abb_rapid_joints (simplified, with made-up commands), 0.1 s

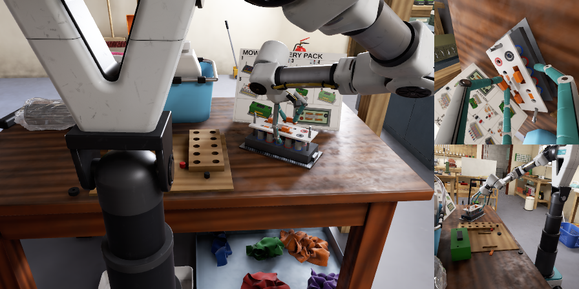R joints 40 54 -71 108 20 -76 -27, 606 -362 120, 48 -30 -82, 11 95 -29, 64, tips 0 -18 200, 68 39 201, -16 10 201. Torso joints 479. Base. Camera -447 -154 596, 88 2 -47, 3 -100 0
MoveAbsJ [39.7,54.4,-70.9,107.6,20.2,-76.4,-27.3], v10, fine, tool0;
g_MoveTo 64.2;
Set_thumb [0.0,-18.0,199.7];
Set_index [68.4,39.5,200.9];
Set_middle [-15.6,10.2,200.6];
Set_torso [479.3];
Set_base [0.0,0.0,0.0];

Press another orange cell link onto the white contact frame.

MoveAbsJ [38.8,53.9,-71.3,106.5,18.4,-75.4,-26.6], v100, fine, tool0;
g_MoveTo 49.3;
Set_thumb [0.0,-11.4,197.8];
Set_index [68.4,39.4,201.0];
Set_middle [-8.8,0.7,197.3];
